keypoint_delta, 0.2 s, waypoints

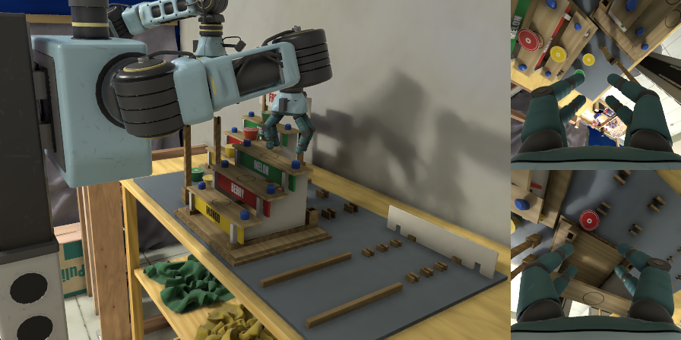R 89 298 1105, -1 100 -1, 89 0 -45, 59, tips 19 -38 131, 19 37 131, -19 38 131, -19 -37 131. L -110 178 1208, 0 100 0, -30 0 -96, 30, tips 18 23 131, 19 -23 131, -19 -23 131, -19 23 131. Base. Camera 477, 1 31 95, 100 -3 0

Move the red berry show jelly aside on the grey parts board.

R501599536527500531476499473t500500500i500500500m500500500r500500500 L500500500498500497501500505t500499500i500500500m500500500r500500500 B500499500
